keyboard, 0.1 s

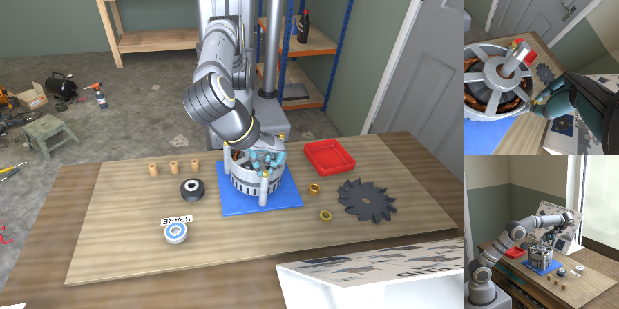R 65 398 392, 0 100 0, 99 0 17, 3, tips 13 28 105, 14 49 105, 5 38 53. Base. Camera 527, -1 67 74, 100 1 0

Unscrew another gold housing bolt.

> x3
